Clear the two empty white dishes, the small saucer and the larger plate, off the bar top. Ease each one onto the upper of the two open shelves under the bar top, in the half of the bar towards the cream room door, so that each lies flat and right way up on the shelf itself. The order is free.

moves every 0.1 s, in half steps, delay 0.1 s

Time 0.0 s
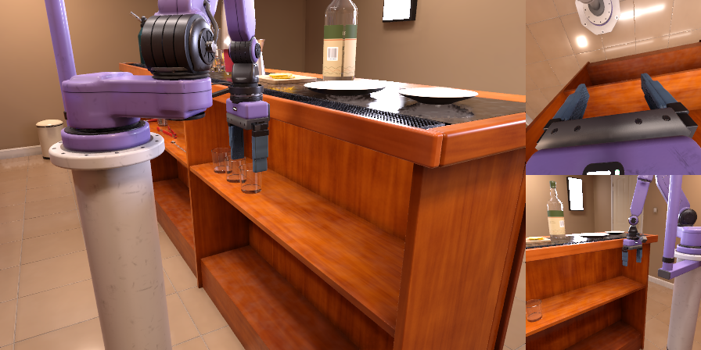C519 R490562452500600500452500587094e484441431

hold
R500498504502502499500
R503496510506506499460
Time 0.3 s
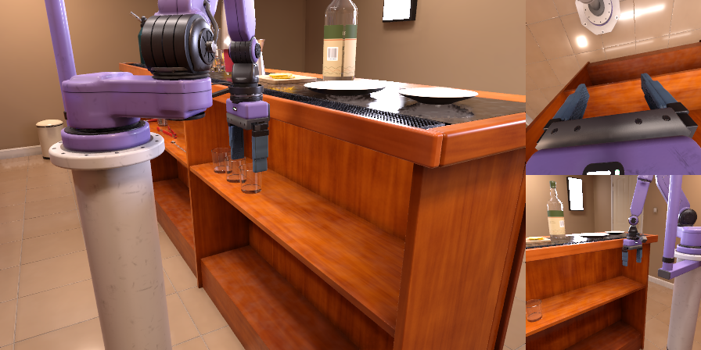C519 R490562452500600500452500588094e484441431

R507492521512514498460e496498481
R511488531517520497460e494498478
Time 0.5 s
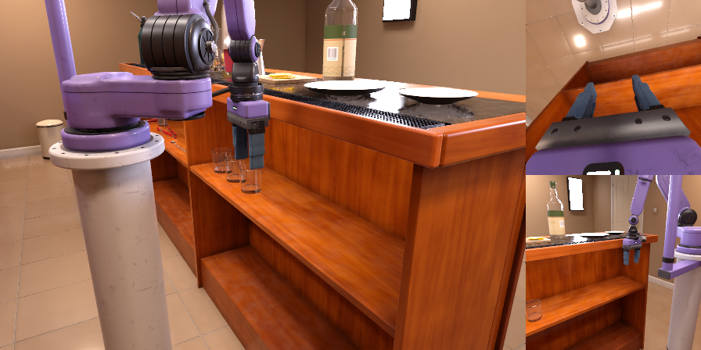C519 R491561453501600503455498589054e484441431

R513484539521524497500
R516480539523526496500
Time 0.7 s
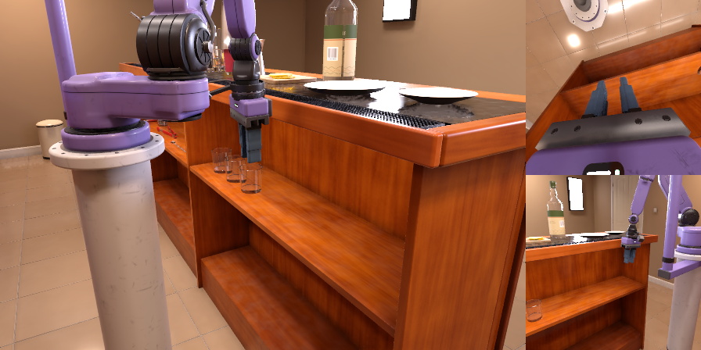C519 R492560457503599510462491592025e483440428

R520478539523526496500
R522476538524528498500
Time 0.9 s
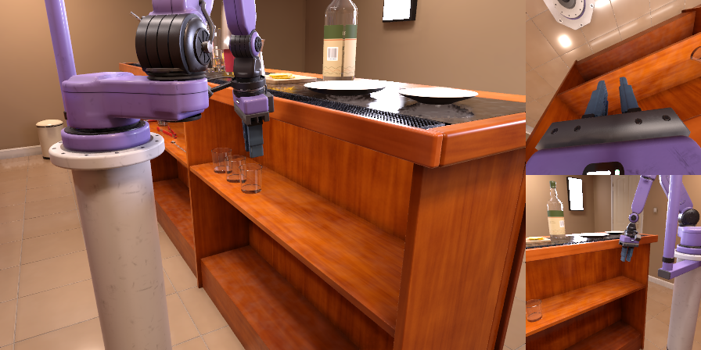C519 R494557462505598518471484594025e483440426

R524474537526528497500
R525472536525526495500e501486497
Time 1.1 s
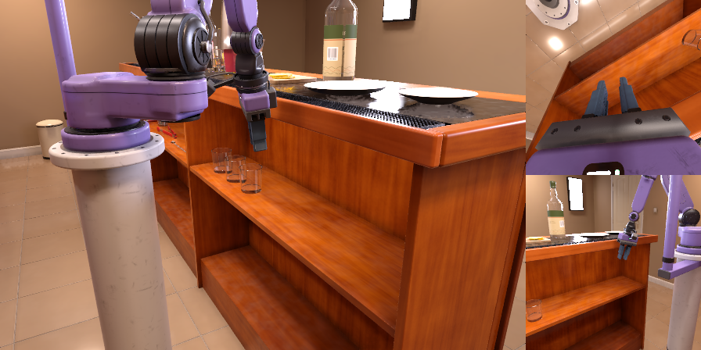C519 R497555466509596527482475595025e482439425

R528470533523528496500
R528470530523528496500
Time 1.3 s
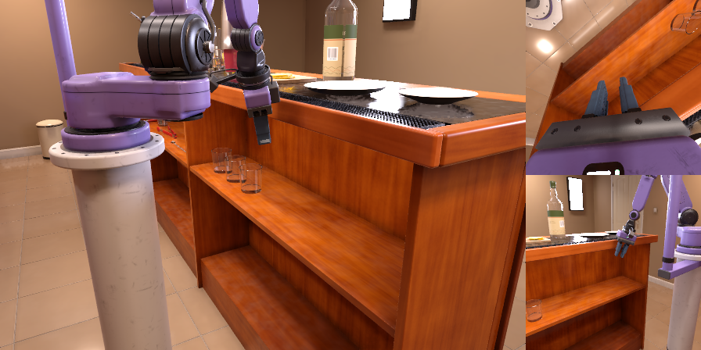C519 R499551470513593534491467594025e482437424

R531468526523528496500
R530466524523526496500
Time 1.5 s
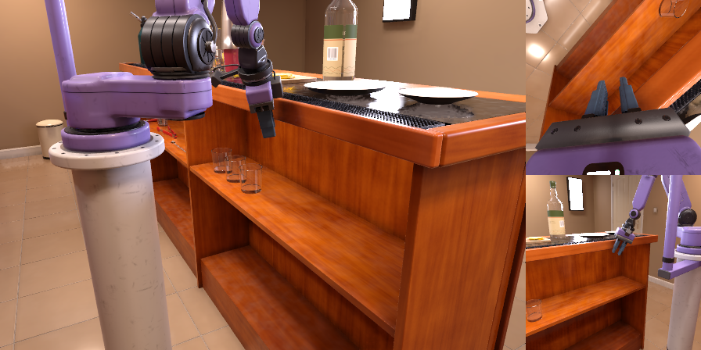C519 R503548473519589541500459591025e482436423

R538458527527528494500e493498472
R555442531534532490500
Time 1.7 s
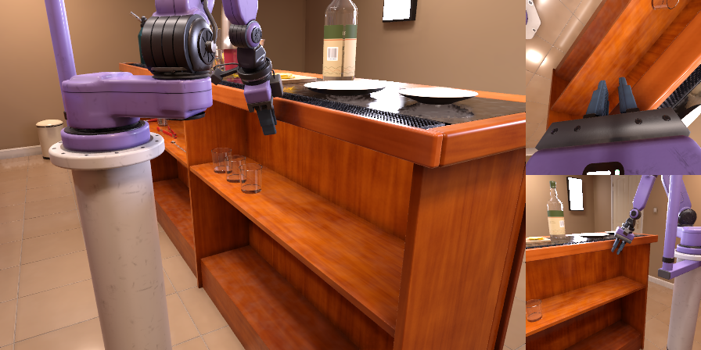C519 R503548474521588542507455589021e482436423

R500500500500500500500
hold
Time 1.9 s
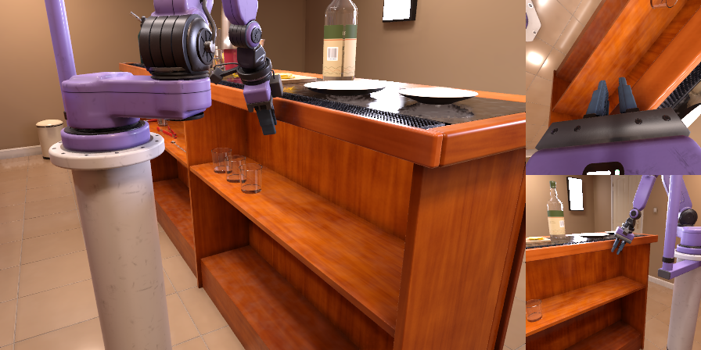C519 R502548473520589542508456589022e482436423

hold
R504500500503502498497
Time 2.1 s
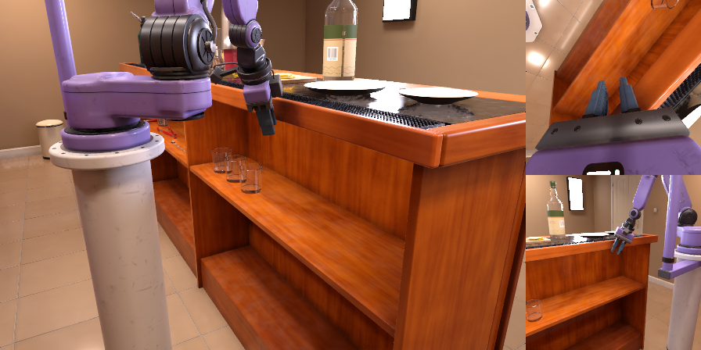C519 R502548474520589542508456589024e482436423

hold
R501496502
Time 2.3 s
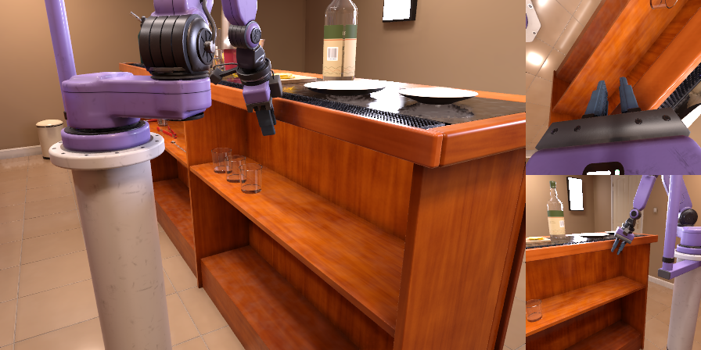C519 R502548474520588543508455589024e482436423

R491488505505502501500
R478474510513504502500e480494470
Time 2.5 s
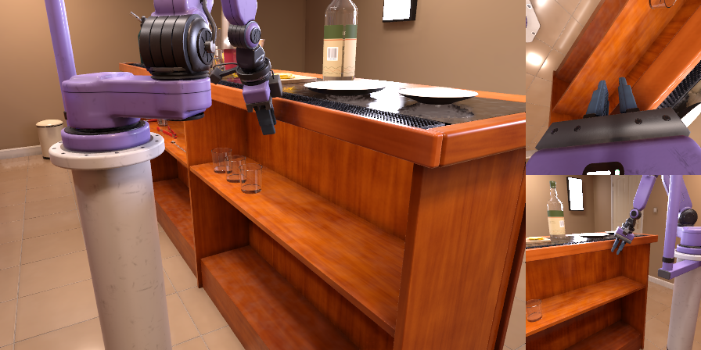C519 R502547474520588543509455589021e481436423

R463460516519508505500
R459446521526512508500
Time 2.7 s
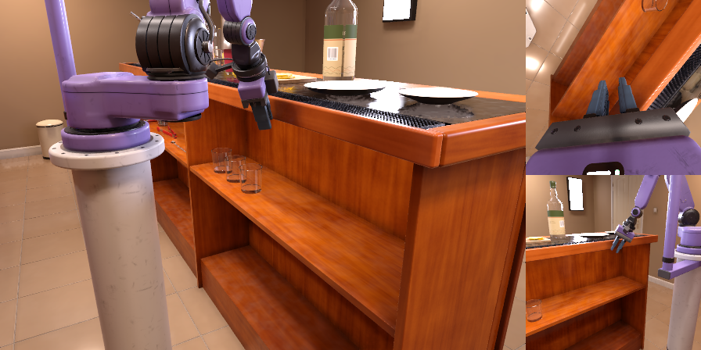C519 R499544475520585548511449586021e480435419

R469434522529516506500
R490430522528520505500
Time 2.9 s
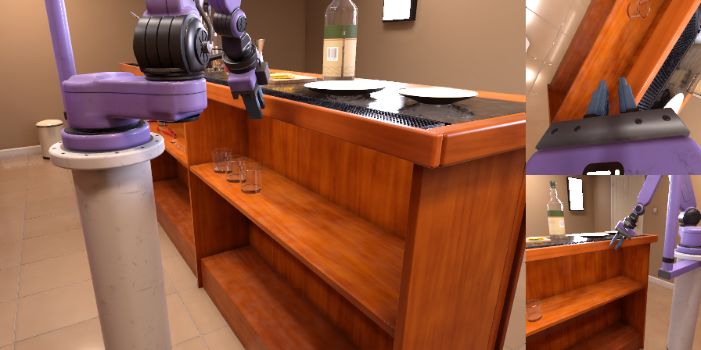C519 R495537478520581555517441579021e476434414

R516432521526524501500
R543438515524526498500
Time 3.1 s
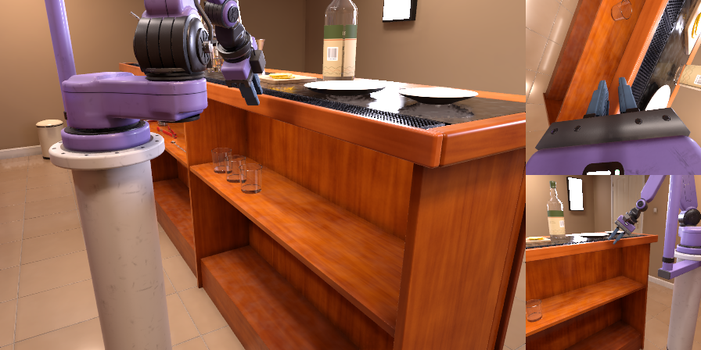C519 R495529480524575562524434571021e474431409

R564450507520528495500
R579462501517530493500
